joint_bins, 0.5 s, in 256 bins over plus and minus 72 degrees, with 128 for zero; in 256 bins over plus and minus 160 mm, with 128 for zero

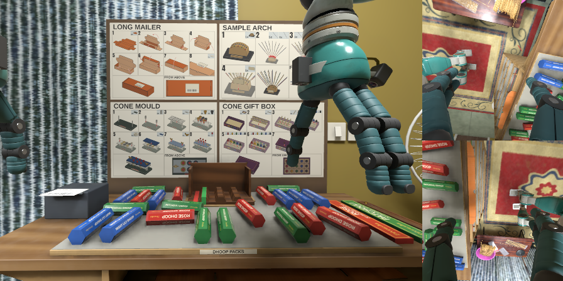R joints 128 80 -91 124 -70 82 68, 400 -199 190, 1 0 -100, -100 0 -1, 126, tips 0 -75 146, 12 74 147, -12 74 147. L joints 126 80 -89 124 -70 83 68, 399 198 191, 1 0 -100, 100 -1 1, 120, tips 0 69 145, 12 -67 147, -12 -68 147. Torso joints 421. Base. Head -9 1. Camera 187 -14 225, 99 -16 -2, -16 -99 0

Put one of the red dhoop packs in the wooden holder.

129 128 128 129 128 128 129 255 128 128 128 128 128 128 128 128 128 128 129 128 129 128 128 129 242 128 128 128 128 128 128 128 128 128 128 219 110 121 128 128
